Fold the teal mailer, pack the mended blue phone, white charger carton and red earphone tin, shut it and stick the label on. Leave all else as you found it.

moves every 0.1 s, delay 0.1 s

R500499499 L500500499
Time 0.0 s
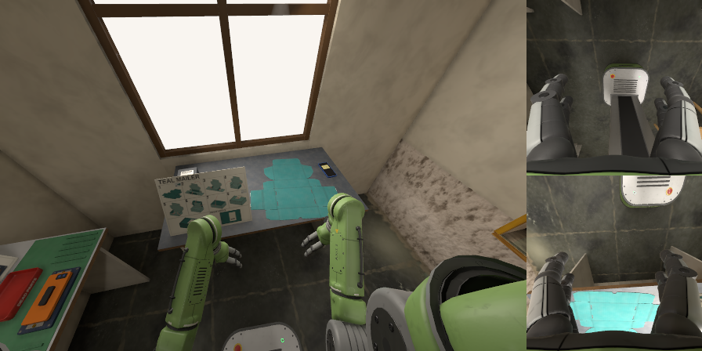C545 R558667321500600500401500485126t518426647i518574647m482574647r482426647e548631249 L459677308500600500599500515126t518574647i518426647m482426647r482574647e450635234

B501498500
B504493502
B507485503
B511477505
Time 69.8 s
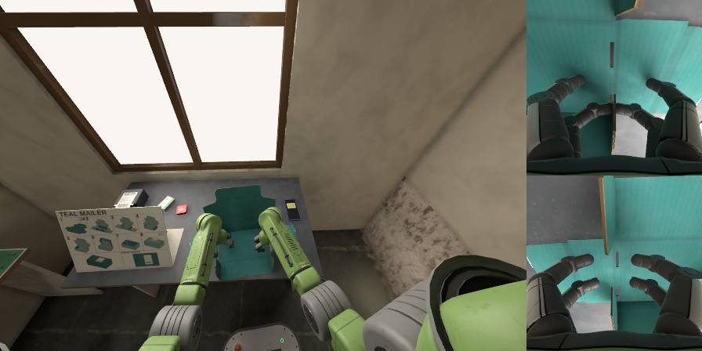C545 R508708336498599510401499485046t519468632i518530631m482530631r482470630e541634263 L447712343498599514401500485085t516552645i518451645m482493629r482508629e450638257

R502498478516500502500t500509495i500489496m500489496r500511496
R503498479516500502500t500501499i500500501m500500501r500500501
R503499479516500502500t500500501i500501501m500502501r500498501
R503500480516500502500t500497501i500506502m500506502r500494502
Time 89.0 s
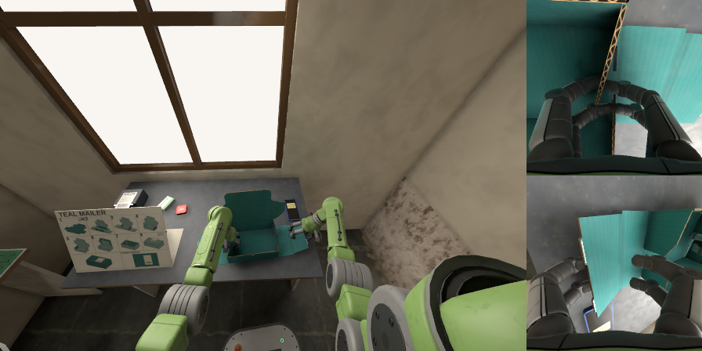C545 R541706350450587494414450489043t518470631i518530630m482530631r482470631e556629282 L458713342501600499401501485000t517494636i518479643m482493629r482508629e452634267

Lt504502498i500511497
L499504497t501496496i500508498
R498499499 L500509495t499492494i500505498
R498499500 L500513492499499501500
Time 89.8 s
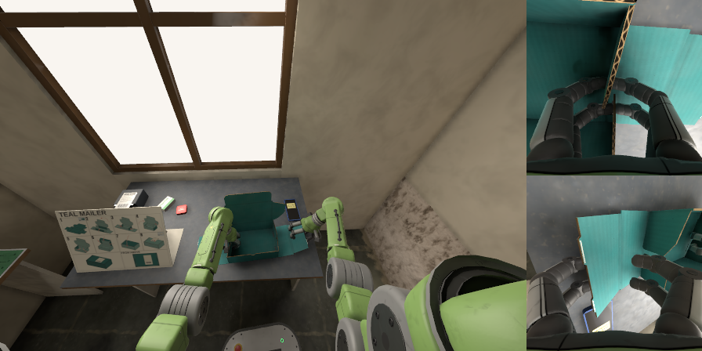C545 R541706350450587494414450489044t519469630i518530630m482530631r482469630e555629282 L458714342501600500401501484000t520499634i518484640m482493629r482508629e452635267

hold
Rt500501500
R499498499t499501500r500501500
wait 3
R493502499499500503500
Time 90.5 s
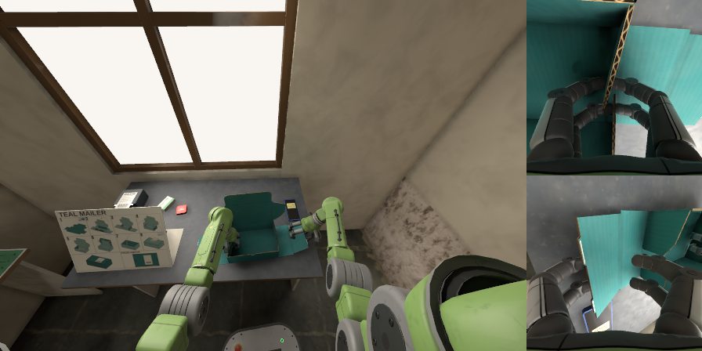C545 R541706350450587494414450489044t518470630i518530630m482530631r482470630e555629282 L458714342501600500401501484000t520499634i518484640m482493629r482508629e452635267

R487504499499500506500
R485502499499500507500t500501501
R486497498500500506500
R484493498500500505500
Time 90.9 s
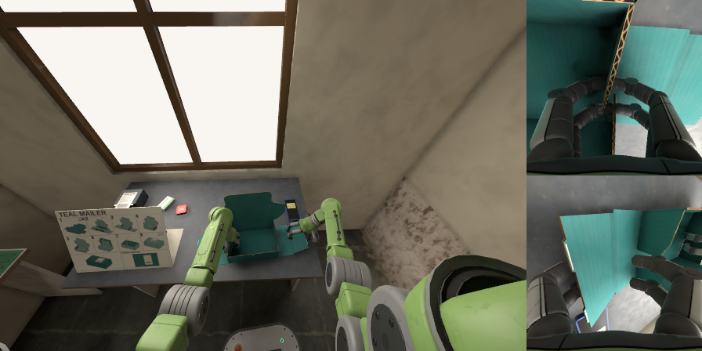C545 R536706350444582493418443490044t518470631i518530630m482530631r482470630e555630283 L458714342501600500401501484000t520499634i518484640m482493629r482508629e452635267

R482491497r500501500
R478482497500500498500
R474474496501500493500
R469472495501500491500r500502500 L499511493499500501500
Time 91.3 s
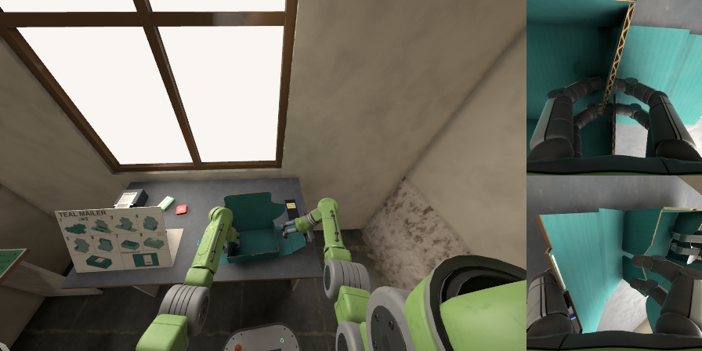C545 R526699349445583493417445489044t518470631i518530630m482530631r482470631e551628278 L458714342501600499401501484000t520499634i518484640m482493629r482508629e452635267

R465475495501500491500t501501499
R462481495501500492500
R459485495500500494500
R455485495500500497500
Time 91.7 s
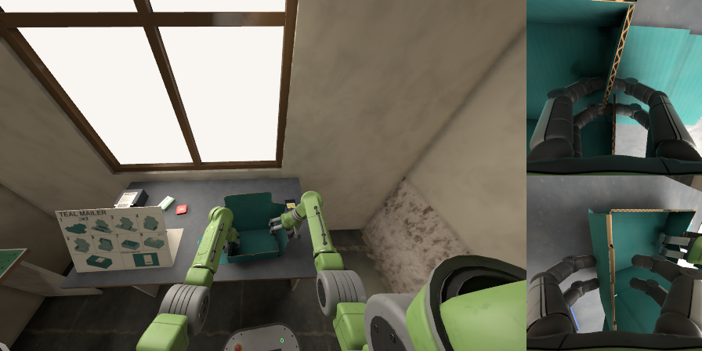C545 R511690347456590495411456489043t519470631i518530630m482530631r482471631e545626274 L458714342501600499401501484000t520499634i518484640m482493629r482508629e452635268

R455485495r500499500
R471490496
R492497498r500501500
R519499502499499503500
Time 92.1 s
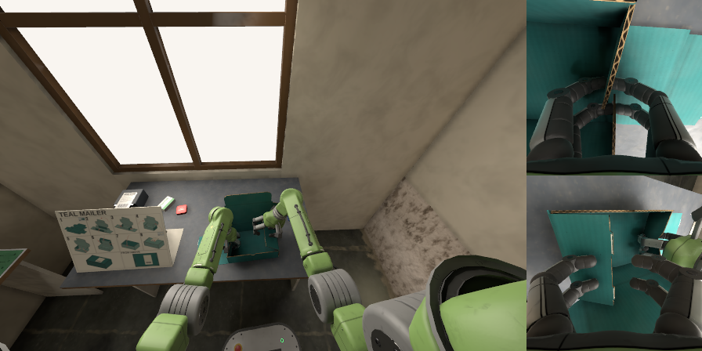C545 R499686346457590495411457489043t519471630i518530630m482530631r482469631e542625274 L459714342501600499401501484000t520498634i518483640m482493629r482508629e453635268

R541498505499499505500t500499500
R552500505499500507500
R552502503499500508500t499499501
R551500500499500507500
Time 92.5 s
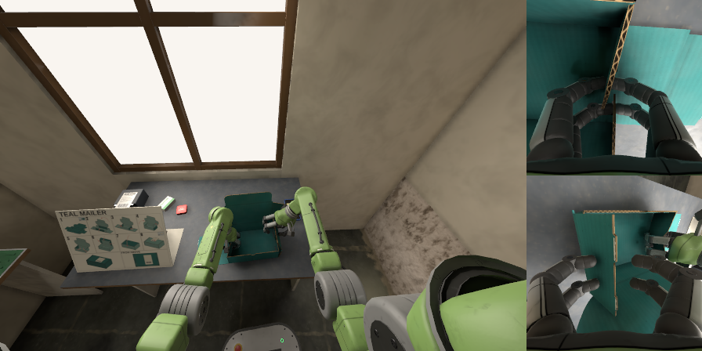C545 R516686347450586494414449489044t519470630i518530630m482530631r482470631e548625275 L458714342501600499401501484000t520498634i518483640m482493629r482508629e452635268

R551498497499500506500
R551500494500500504500
R547503492500500501500
R528504494
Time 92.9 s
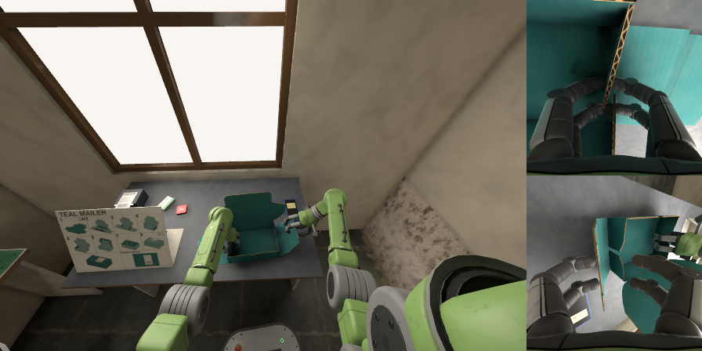C545 R537686346443582494419442489044t518470631i518530630m482530631r482470631e555624276 L458714342501600499401501484000t520498634i518483640m482493629r482508629e452635268

R509501498
R500500499
hold
hold
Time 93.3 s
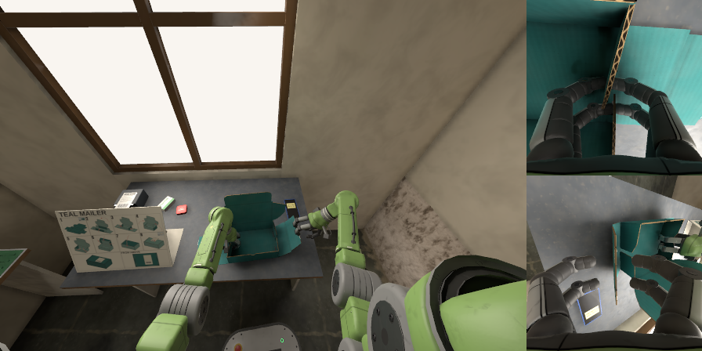C545 R542686345443582493419443490044t518470631i518530630m482530631r482470631e556624276 L458714342501600499401501484000t520498634i518483640m482493629r482508629e452635268

hold
R499500500
hold
R499500500
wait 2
R512506496500500497500
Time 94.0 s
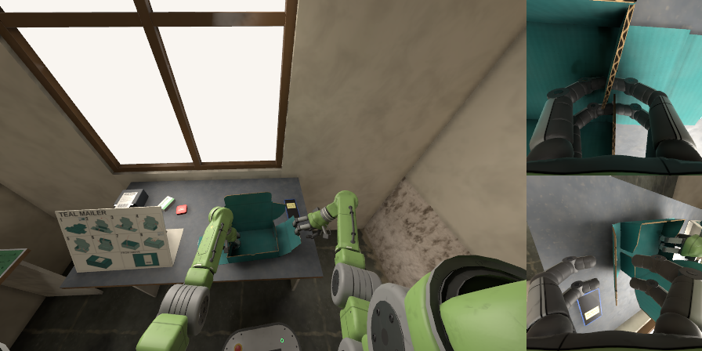C545 R543687345444582493418443490044t518470631i518530630m482530631r482470631e556624276 L458714342501600499401501484000t520498634i518483640m482493629r482508629e452635268

R522513493501500494500
R511522494500500498500
R492528496499500504500
R471525496499500511500
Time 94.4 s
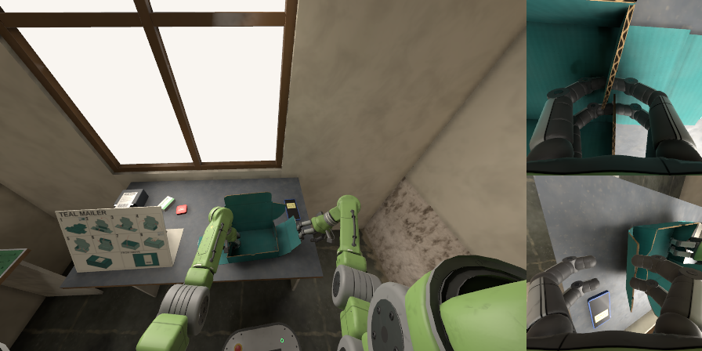C545 R546695343444583493418444490042t518470631i518528629m482530631r482470631e557627277 L458714342501600499401501484000t520498634i518484640m482493629r482508629e452635268

R456520494499500516500i500502502
R454515494498501517500
R459511494498501514500i500502502
R464503495500500509500i500500501
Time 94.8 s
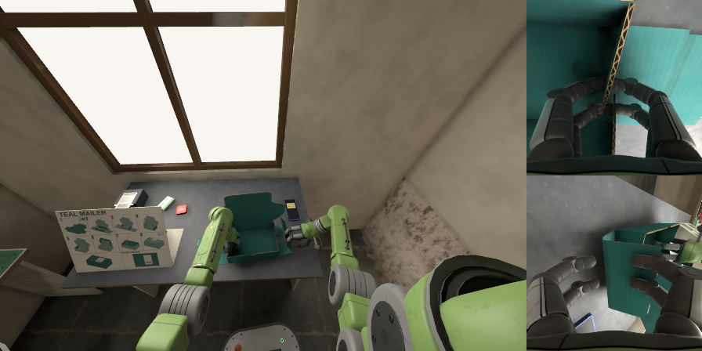C545 R527702341426567490434425492045t518470631i518531630m482530630r482470631e555630278 L458714342501600499401501484000t520498634i518484640m482493629r482508629e452635268

R467497496500500504500
R470493496500500498500
R472492496501500493500
R475494496502500487500
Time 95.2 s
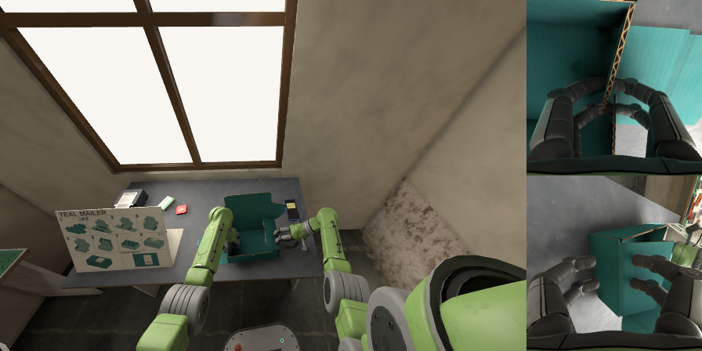C545 R514699339430571491430429491044t518470631i518529631m482530631r482470631e551631273 L458714342501600499401501484000t520498634i518484640m482493629r482508629e452635268

R479498497502500482500
R485502498503500476500
R491505498504500471500
R493508499504500469500
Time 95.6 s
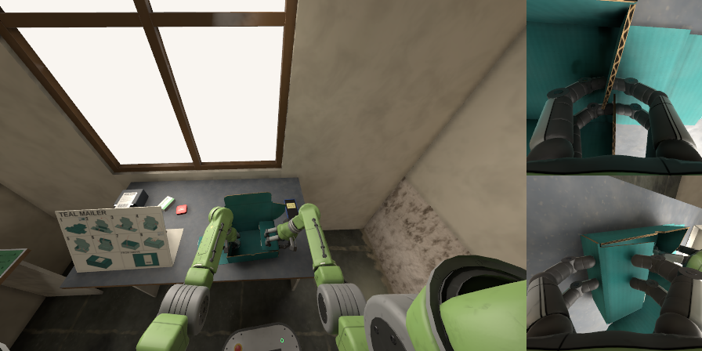C545 R510700339461592495409460488045t518468631i518529631m482530631r482469631e545630267 L458714342501600499401500484000t520498634i518484639m482493629r482508629e452635268

R494510499504500468500t500502499
R497511499504501468500
R499512500504501470500t500502499i500501500
R502512500503500477500
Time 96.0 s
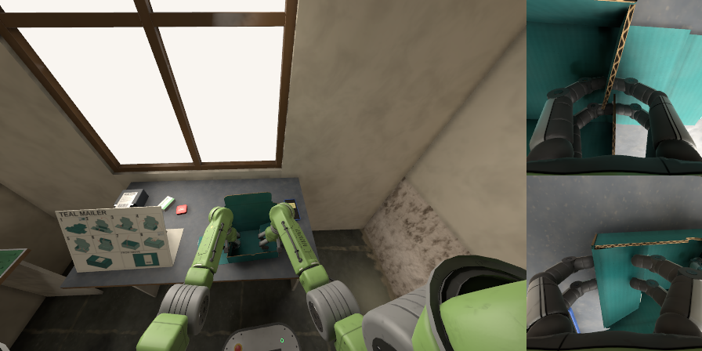C545 R511705339504600501401504488044t518470630i518530631m482530631r482469631e539629268 L458714342501600499401501484000t520498634i518484640m482493629r482508629e452635268

R504511500502500485500
R504507500501500492500t501502500 L500510493
Rt500500501
Rm500501501
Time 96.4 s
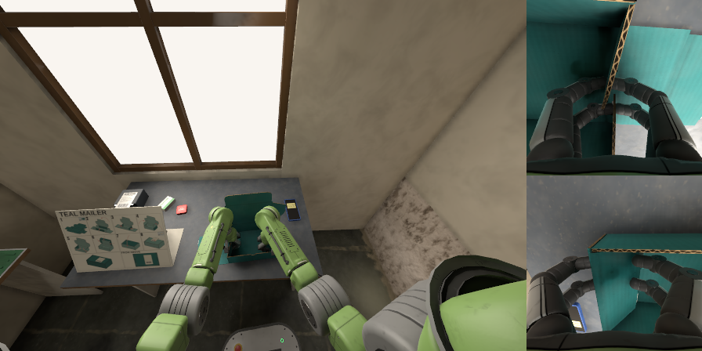C545 R513707339514599502402514488044t518471631i518531631m482530630r482470631e537629270 L459714342501600499401501484000t520498634i518484640m482493629r482508629e453635268

hold
Rt500503500r500503500
R502502499t500505500r500505500
R504503500499500501500r500505500
R505503500499500502500t500503500r500505500
R504503500500500502500t500502500r500505500
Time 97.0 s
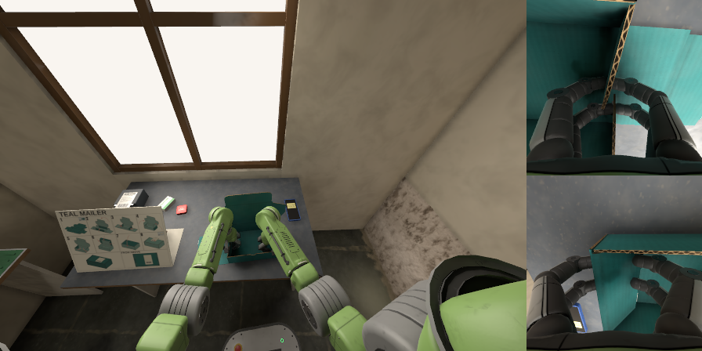C545 R514708339513599501402513488039t518475631i518531631m482531631r482475631e538629270 L459714342501600499401501484000t520498634i518483640m482493629r482508629e453635268

R504503500500500502500r500505500
R504504500500500502500t500502500r500505500
R504504500m500499500r500505500
R503504500500500501500m500501500r500505500
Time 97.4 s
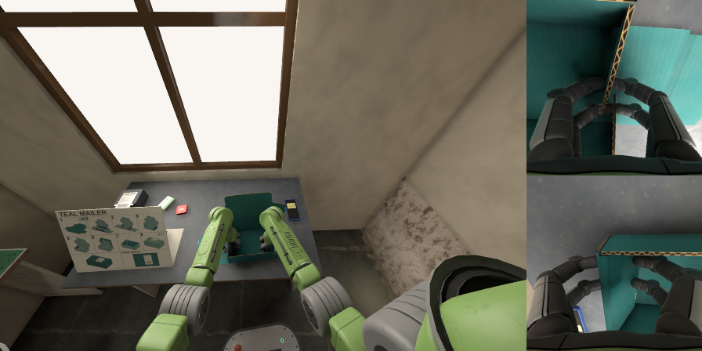C545 R515709339509600502401510488037t518477631i518531631m482531631r482481631e539630269 L459714342501600499401501484000t520498634i518484640m482493629r482508629e453635268

R503505500500500502500t500501500r500505500
R504505500500500502500t500502500r500505500
R503505500499500502500r500505500
R502505499t500502500i500499500r500505500
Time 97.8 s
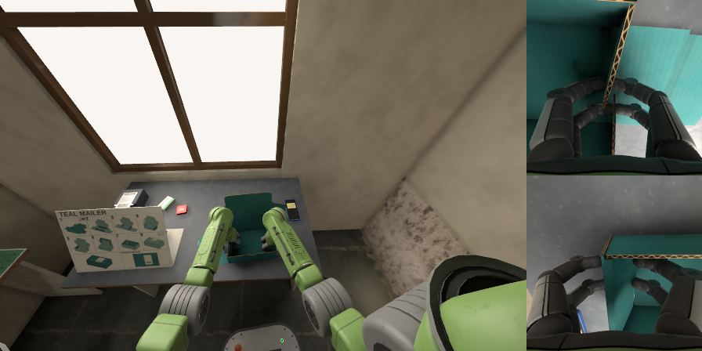C545 R516711339506600501401506488036t518479631i518532630m482532631r482487631e540631269 L459714342501600500401501484000t520498634i518484640m482493629r482508629e453635268

R501504500500500501500r500505500
R501503500t500502500i500499500r500505500
R499502500i500499500r500499500
R497501499t500502500i500499500r500499500
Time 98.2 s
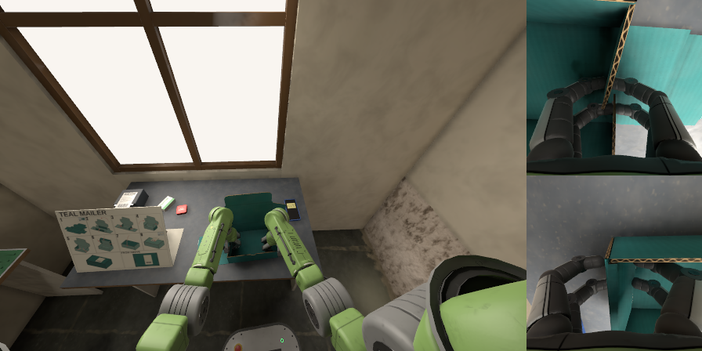C545 R517712339505600501401505488034t518481631i518532630m482532631r482490631e540631269 L459714342501600499401501484000t520498634i518484640m482493629r482508629e453635268

R497501499i500500501
Rt500502500i500500501
Ri500499500
Ri500500499
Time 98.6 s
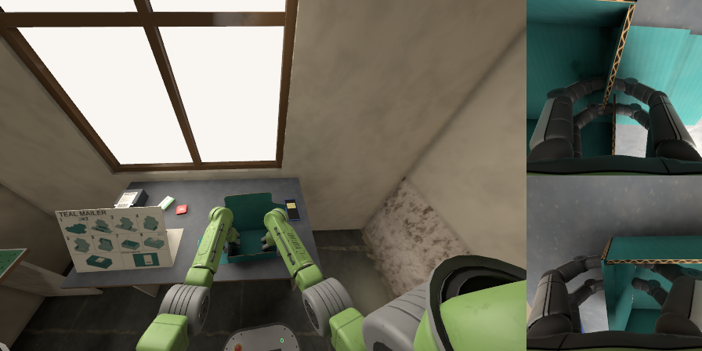C545 R516712339505600501401505488033t518483631i518532631m482532631r482488631e540631269 L459714342501600499401501484000t520498634i518484640m482493629r482508629e453635268

Rt500501500
hold
R502499500
R504498500t500499498i500494498m500493498r500506496
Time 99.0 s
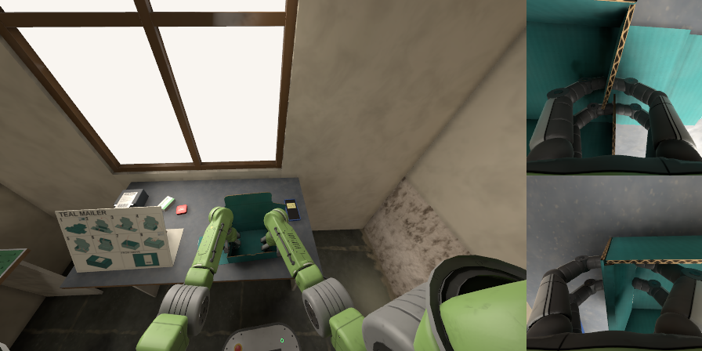C545 R516712339505600501401505488032t518484631i518533630m482533631r482488631e540631269 L459714342501600499401501484000t520498634i518484640m482493629r482508629e453635268

Rt500504496i500485496m500485495r500514492
Rt500509493i500477491m500477490r500519487
Rt500510494i500478491m500478490r500519487
R501500500t500506497i500481491
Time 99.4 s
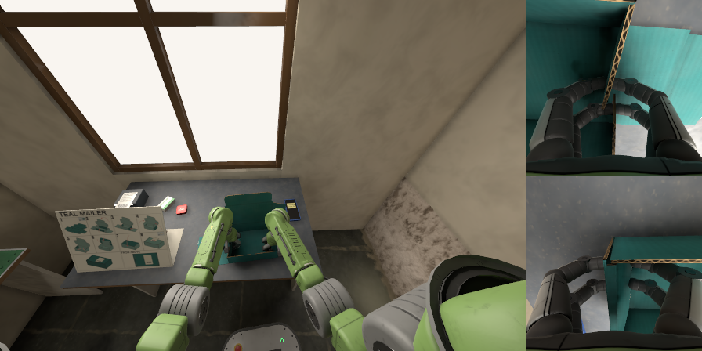C545 R517712339506600500401506488015t518491625i518521627m482522627r482492629e540631269 L459714342501600499401501484000t520498634i518484640m482493629r482508629e453635267

Rt500503499i500488495m500488496
Rt500505500i500489497m500489497r500520488
Rt500505499
Ri500489495m500489495
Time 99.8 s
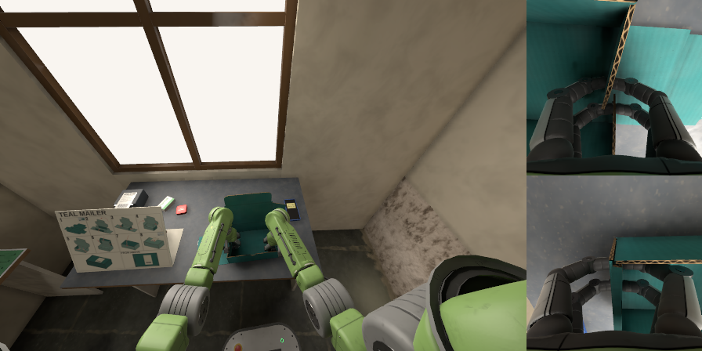C545 R517712339506600501401506488005t518494626i518516627m482516627r482495630e540631269 L459714342501600499401501484000t520498634i518484639m482493629r482508629e452635268

Rm500488494r500520485
hold
R498501500
hold
R496501500
R494501500
hold
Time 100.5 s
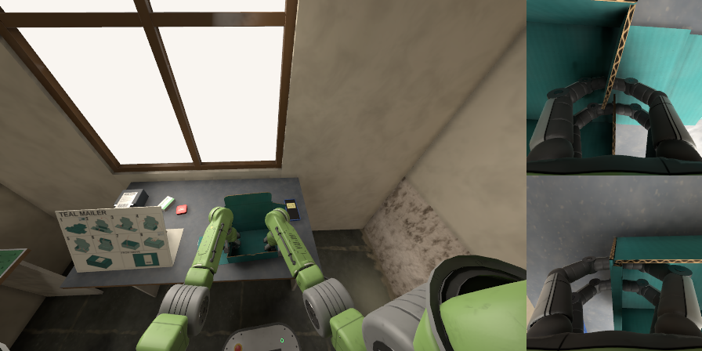C545 R517712339506600501401506488005t518494626i518515627m482516627r482495630e539631269 L458714342500600499401500484000t520499634i518484639m482493629r482508629e452635268

hold
Ri500489494
R494502499 L499506493t500497498i500503500m500504498r500496498
L499499493t500501500i500501500m500501500r500499500
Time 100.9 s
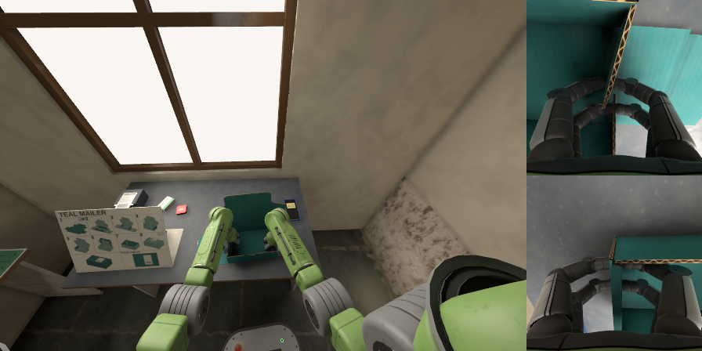C545 R516712339505600501401505488005t518493626i518515626m482516627r482495629e539631269 L458714341500600499401500484000t520499634i518484640m482493629r482508630e452635267

R495503499 L500496495i500499500m500499500r500501500
R497504499t500505497 Lt500502500i500499499m500498500r500501500
L500498499t500502500i500498499m500498500r500502500
R499505498 Lt500503500i500497499m500497500r500502500
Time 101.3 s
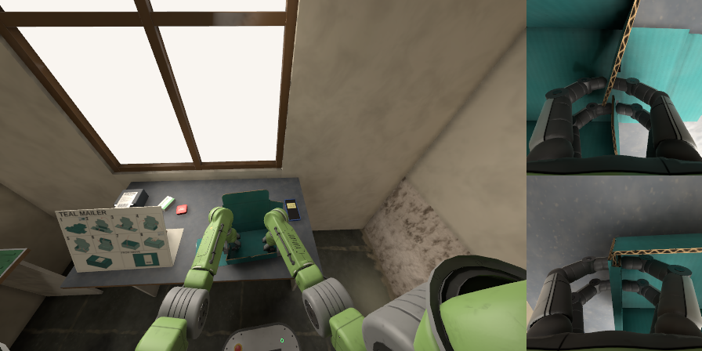C545 R516712339505600501401505487005t518494626i518515626m482516627r482495629e540631269 L458713340500600498401500484004t520502635i518482639m482491629r482510630e453635266

R499506498m500488493 L500487501500501500500t499512499i500496496m500491501r500509500
L500466502501502500500t499517499i500495494m500486501r500514500
R499507498 L505454504502502498500t499519497i500493493m500482500r500518500
Rr500520486 L514455507502502494500t499518497i500490495m500481505r500519506
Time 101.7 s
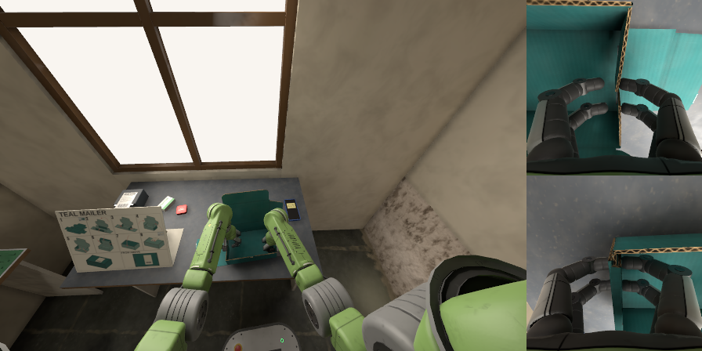C545 R516712340505600501401505487006t518494625i518515626m482516626r482495629e539631270 L460699342502600501401502487029t519521633i518476633m482476630r482526630e452633265

R499508498 L529466512503501488500t499516501i500486502m500483511r500515511
R498509498 L545482517504501480500t500515508i500488509m500481515r500515514
Rm500488495 L554496520504501475500t500516514i500487513m500486510r500517510
R499510498 L557505520505501473500t500514512i500486511m500486506r500516506
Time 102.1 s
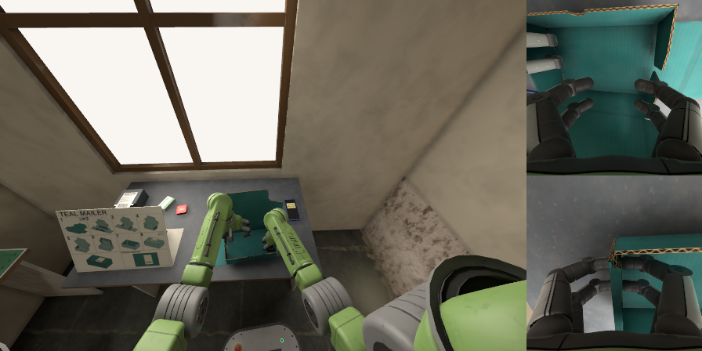C545 R515712340505600501401505488006t518494625i518515626m482517626r482495629e539631270 L477692348526596506404527489062t519539640i518461640m482455645r482544644e453630269

L556511517506501475500t500509506m500493502r500509502
R499511498 L553517513505500482500i500494502m500497500r500502500
R499511497 L540516509503500489500m500502500r500497500
Ri500489496 L520508505t500502500
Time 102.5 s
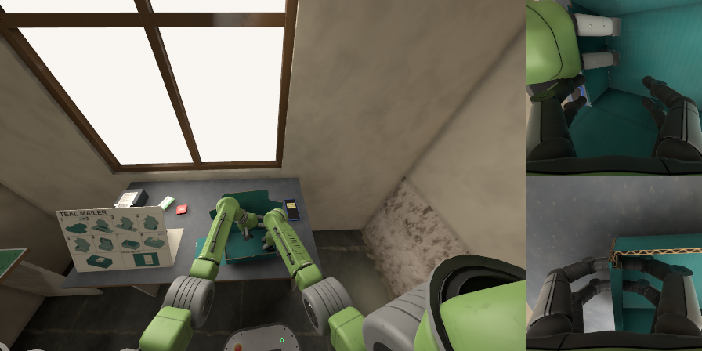C545 R515713340505600502401505488006t518494625i518516625m482517626r482495628e539631270 L500698355551585511415552492081t518548647i518451646m482449646r482551646e456632273

hold
Lt500501500
Lr500499500
hold
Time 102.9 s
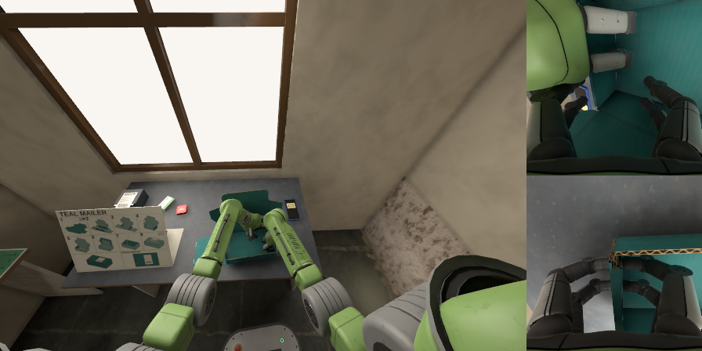C545 R515713340505600502401505488006t518494625i518516625m482517626r482495628e539631270 L500698355551585512415552492083t518549647i518451646m482450647r482550647e456632273

L499501500
L497504501500498500500
L495506501500497500500
L496508501
L498510501
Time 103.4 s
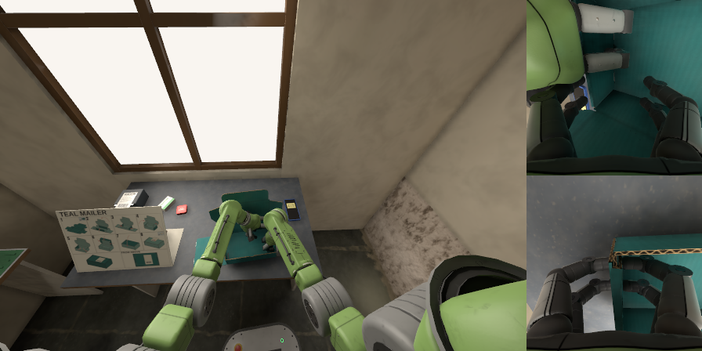C545 R515713340505600502401505488006t518494625i518516625m482517626r482495628e539631270 L499700355551585513415552490083t518549647i518451646m482450647r482550647e456632272

L498510501
L498509500
L497510499i500503501m500501500
L497511499i500505501
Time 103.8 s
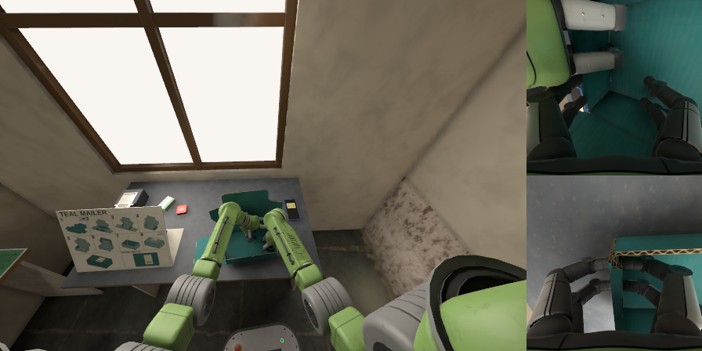C545 R515713341505600502401505488006t518494625i518516626m482517626r482495628e539631270 L499702355552584513416553490087t518549647i518446645m482448646r482550647e455633273

L498513499i500507502m500504501
L498514499i500510502m500506501
L498516498i500512502m500508501
L498518498i500515503m500510501
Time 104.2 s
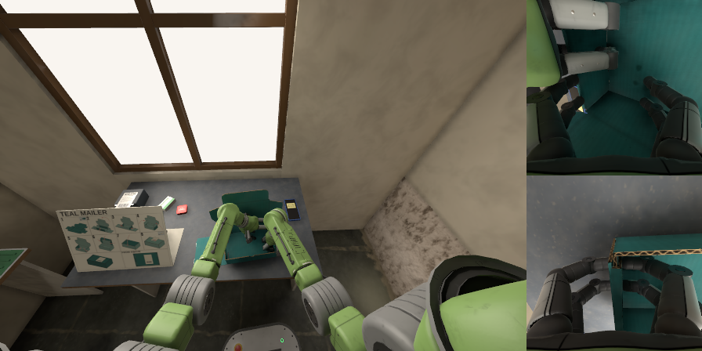C545 R515713341505600502401505488006t518494625i518516626m482517626r482495628e539631271 L498703356554583514417555491092t518549647i518441645m482444646r482550647e455633274

Ri500489495 L498519498i500518503m500512501
L498520498i500521503m500515502
Rr500519488 Li500524503m500518502
Li500527503m500520502
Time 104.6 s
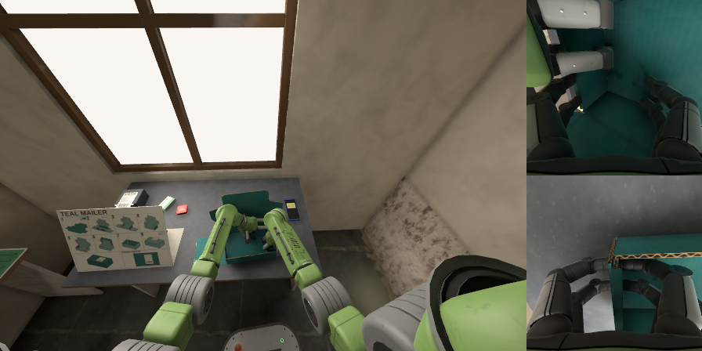C545 R515713341505600502401505488006t518494625i518516626m482517627r482495628e539631272 L497705356556582514418557492095t518549647i518438644m482441645r482550647e454634275

Li500530503m500522502
Li500532503m500524502
L499518497i500534502m500526501
Rt500503499i500490495m500489495r500518489 Li500536502m500527501
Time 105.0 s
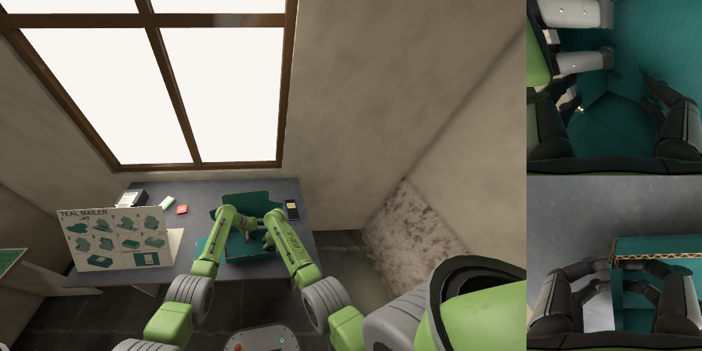C545 R515713341505600502401505488006t518494625i518516626m482517627r482495628e539631272 L498704357556581515419558493093t518549647i518441645m482443646r482550647e454634275

Rt500501500i500493497m500492496r500515491 Li500537501m500528501
Rt500500501i500495498m500494498r500514493 Li500538501m500529500
Rt500499502i500496499m500495499r500512494 Li500539500m500530500
R500510497i500497500m500496499r500511495 Li500540499m500531499
Rt500499501i500498500m500497499r500510495 Li500541499m500531499
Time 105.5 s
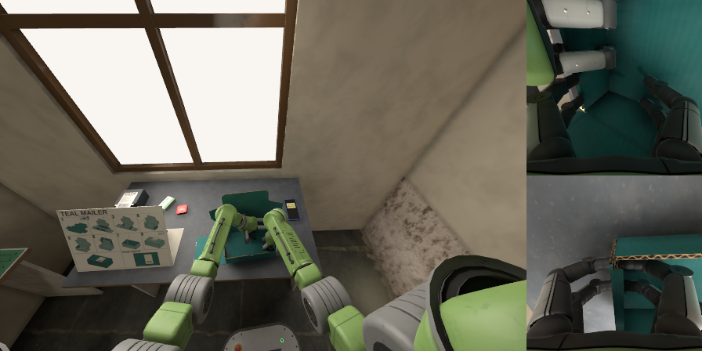C545 R515713341505600502401505488007t518493626i518516626m482517627r482496628e539631272 L498704357557581515419558493090t518549647i518443645m482445646r482550647e454634275

R500510498r500509496 Li500542498m500532498
Ri500499500m500498500 Li500543498m500532498
Rt500499500 Li500543497m500532498
Lm500533498
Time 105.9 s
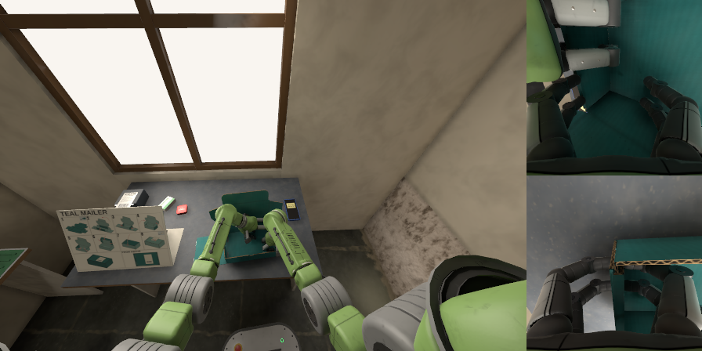C545 R515714341505600502401505488008t518493627i518517627m482518627r482496628e539632272 L498704357557581515419558493088t518549647i518445646m482447646r482550647e454634275

Rt500499501
Rm500498500 Lm500533497
Ri500499500r500508497 Li500542496m500534497
hold
Li500542496m500534497
Li500542496m500535497
hold
Li500542496m500535496
Lm500536496
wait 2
Lm500537496
Li500542495
hold
Li500542495m500537495
Li500542495m500538495
hold
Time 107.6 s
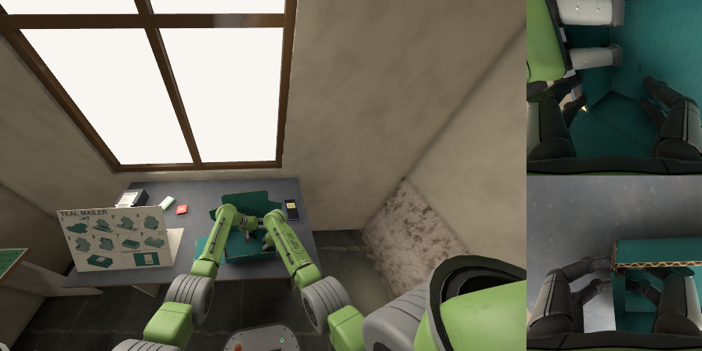C545 R515714341505600502401505488010t518491628i518517627m482518627r482497628e538632272 L498703357557581515419558493086t518549647i518448646m482450646r482550647e454634275

hold
Lm500538495
hold
hold
Lm500539495
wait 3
Li500541496
Lm500540494
hold
hold
R497505500499498500500t500498501i500500501m500499501r500504498
R494504501499497500500t500489503i500506502m500505502r500491501
R494502502499497500500t500482504i500511503m500510503r500479502
R497500503t500482502i500512503m500511503r500479502
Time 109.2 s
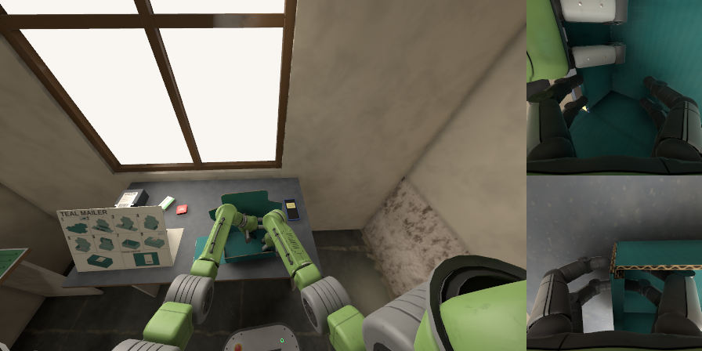C545 R514714341505600502401505485030t518478631i518524629m482524630r482484630e538632272 L498703357557581515419559493085t518549647i518448646m482450646r482550647e454634275

Ri500508502r500480502 L495521496
R500501503r500489501 L496516496
R500500503m500502500r500495500 L497511496
L498510494
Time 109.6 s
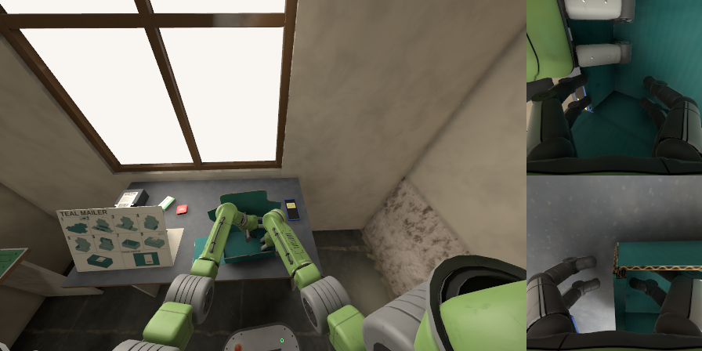C545 R514714340505600501401505485043t518470631i518530631m482529631r482470631e538631271 L499701357556581515419558492076t518549647i518458646m482460646r482550647e454633274

R500500501 L499507494i500530496m500528495
R500499500 L498504494i500525497m500523496
R500499500 L496500494i500518498m500516497
R500499500 L494496493i500511499m500508499
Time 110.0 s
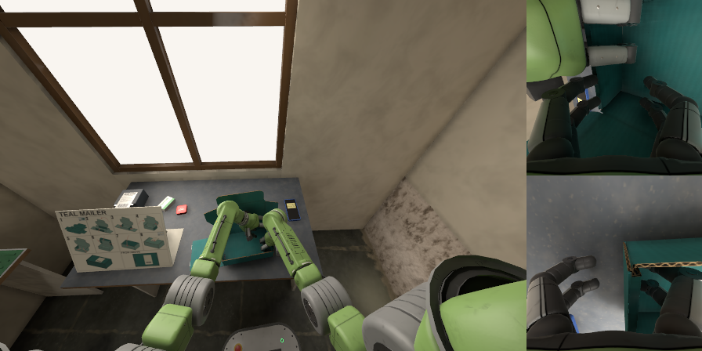C545 R514713339505600501401505485044t518470631i518530631m482533631r482470631e539631270 L498698355553584514417554490061t518549647i518473646m482477644r482550647e455632271

R501499500 L494495494i500505499m500500501
Rm500495499 Li500499500m500492502
Li500487501m500478502
Rm500498500 Li500478501m500476501
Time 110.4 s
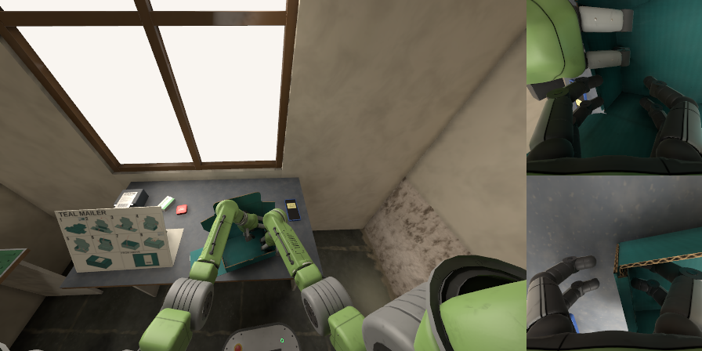C545 R515713339505600501401505485044t518470631i518530631m482530631r482470631e539631269 L497697354551585513416553490062t518549647i518472646m482470646r482550647e455632270

Li500480500m500481500
R500500499 Li500486500
Rm500500499 L500499499
R501500498 Lm500498500
